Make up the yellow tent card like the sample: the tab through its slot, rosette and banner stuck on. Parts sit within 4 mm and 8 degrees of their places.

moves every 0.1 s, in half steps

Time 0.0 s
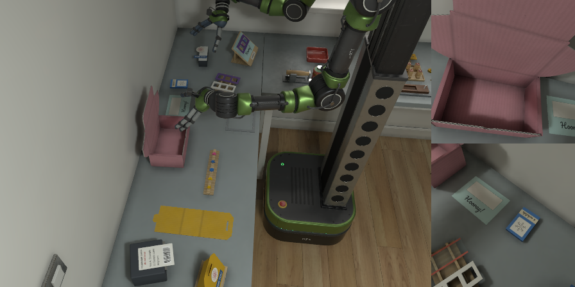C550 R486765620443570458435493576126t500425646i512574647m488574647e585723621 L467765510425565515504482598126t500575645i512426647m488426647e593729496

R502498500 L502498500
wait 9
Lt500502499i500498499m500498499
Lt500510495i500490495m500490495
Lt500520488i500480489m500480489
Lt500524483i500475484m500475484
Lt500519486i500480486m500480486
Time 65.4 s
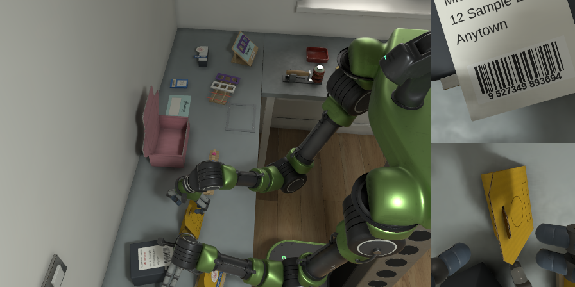C550 R475792423496600502595504469050t500466631i512533633m488533632e562781447 L463813381465594497524512596126t500594634i512406634m488406634e559787358

R474500589508526488500t500501500i500500499m500500499 L440414519487544544500t500493504i500511507m500511507
R476500593508526488500t500505498i500497499m500497499 L440412519487546546500t500489506i500513508m500513508
R478502595510526488500t500502499 L446412519487546546500t500488507i500512507m500512507
R478504595510526488500t500504498i500497499m500497499 L449412521485548546500t500490506i500511506m500511506
R476506595510526490500t500499500m500499500 L455414523485546546500t500492504i500510504m500510504
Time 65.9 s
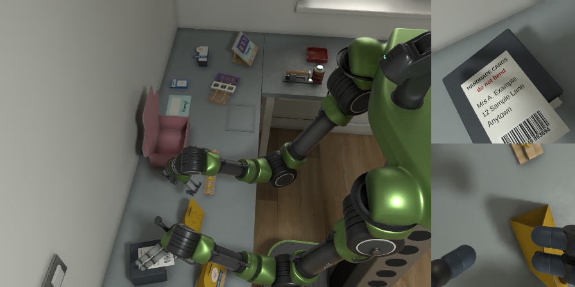C550 R469793444507599509587498451042t500470629i512530631m488529630e554778452 L449793385436577506548534580126t500578643i512423644m488423644e552785359

R478508595508524490500t500499501 L459414525483546546500t500491502i500509502m500509502
R478508595508524492500t500499501 L465418525483548544500t500485501i500513501m500513501
R478510595508522492500 L469420523483548544500t500487500i500513500m500513500
R476510595508520492500 L475428521483548544500t500488500i500512500m500512500
R476510595508518494500 L480436520481548544500t500488500i500512500m500512500
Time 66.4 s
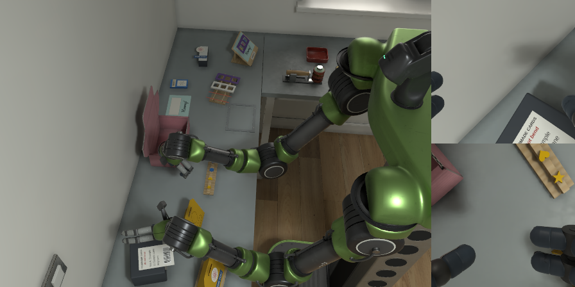C550 R463795466516598513577495436043t500469630i512529631m488529630e547774458 L440775391419553525557562554103t500561645i512441647m488441647e547782360

R476510591506516494500 L486444518481548542500t500487500i500512500m500512500
R480510586504516496500 L490452516481548542500t500488500i500512500m500512500
R482506576504512496500 L494462512481548542500t500488500i500512500m500512500
R487504562502510498500 L498474510479548542500t500499500i500501500m500501500
R493502538 L502488506479550540500t500491500i500507500m500507500
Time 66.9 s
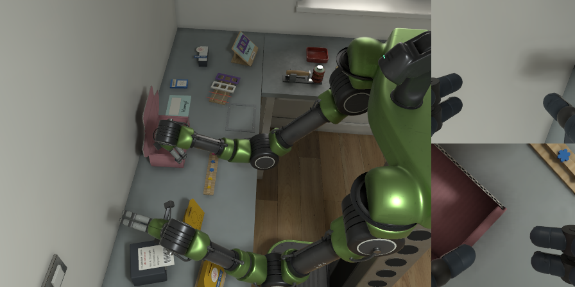C550 R458798484522597514569495428043t500469630i512529631m488529631e541770464 L437765395419532549548585523071t500545645i512456647m488456647e545781359

R500500518 L508500502479550540500t500497500i500503500m500503500
L514512498479550538500t500495500i500505500m500505500
R502498500 L520522496479550540500t500495500i500504500m500504500
L526532495477550537500t500484498i500512499m500512499
L530538497477550537500t500496500i500503500m500503500
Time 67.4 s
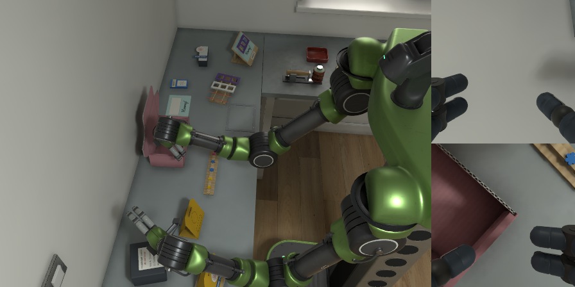C550 R458798486522597513568495427043t500469630i512529631m488529631e541769465 L441768395435520574523597493057t500536645i512462646m488462646e547783355

L534542497477550539500t500503500i500499500m500499500
L538546499479550540500
L542546501479550540500i500497500m500497500
L544544503477550539500i500499500m500499500
L544540505477550539500
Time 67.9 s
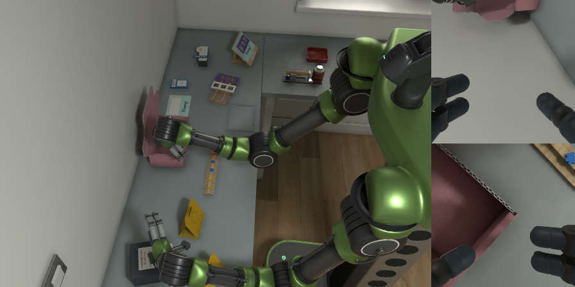C550 R458798486522597513568495427043t500469630i512529631m488529631e541769465 L449778396462519590487596475060t500539645i512462646m488462646e552785354

L544538507475548539500
L544536509475548539500
L544532511475548539500
L542530511475548539500
L540526511475548539500
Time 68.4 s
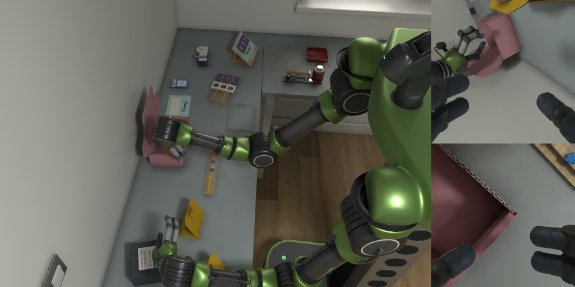C550 R458798486522597513568495427043t500469630i512529631m488529631e541769465 L459786398490529595449581470060t500539645i512462646m488462646e555786354

L536522511475546541500
L534520511475546541500
L530518511475546541500
L528516511475546541500
L524514509473546541500
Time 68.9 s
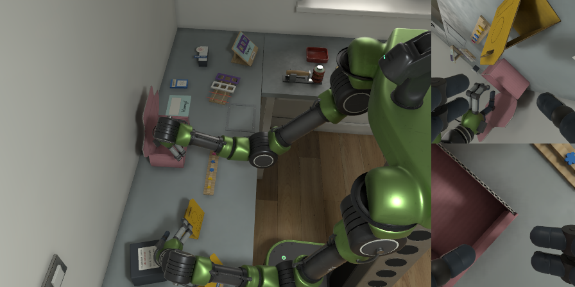C550 R458798486522597513568495427043t500469630i512529631m488529631e541769465 L467791400511547587418554481060t500539645i512462646m488462646e556786355

L520512508473546541500
L514508506473544541500
L512506506475544541500
L510506506475544541500
L510510508475542539500
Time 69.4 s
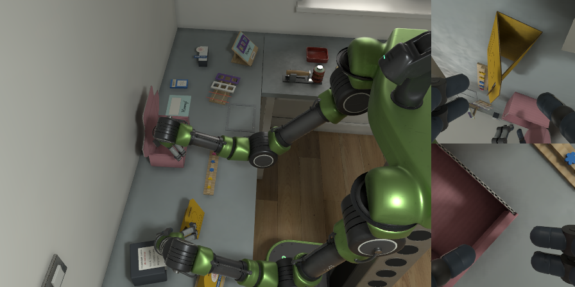C550 R458798486522597513568495427043t500469630i512529631m488529631e541769465 L470794401520569570403523505060t500539645i512462646m488462646e555786357

L512524518479532532500
L515536528487522522500
L513532524
L508516512498504504500
hold
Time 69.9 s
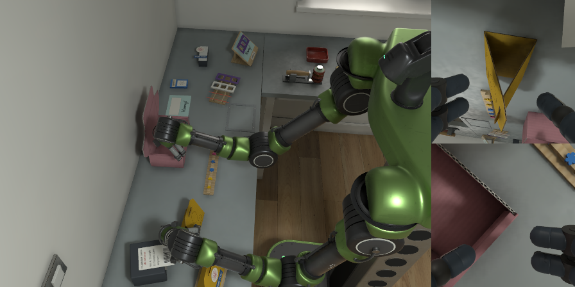C550 R458798486522597513568495427043t500469630i512529631m488529631e541769465 L472800405519578559402509519060t500539645i512462646m488462646e558787359

hold
L504520510t500496500i500504500m500504500
L508538518t500495500i500505500m500505500
L511548526t500495500
L511542528t500495500i500505500m500505500
